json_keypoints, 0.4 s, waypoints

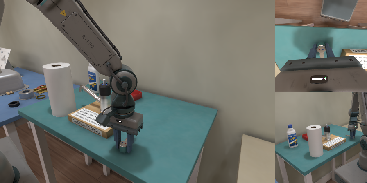R 393 -179 20, 0 1 -100, -28 96 1, 30. Camera 100 -495 385, 69 61 -38, 67 -75 1
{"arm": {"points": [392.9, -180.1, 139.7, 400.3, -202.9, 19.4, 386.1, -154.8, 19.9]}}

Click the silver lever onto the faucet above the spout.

{"arm": {"points": [392.1, -179.7, 218.8, 395.4, -188.3, 98.7, 389.6, -168.7, 98.9]}}
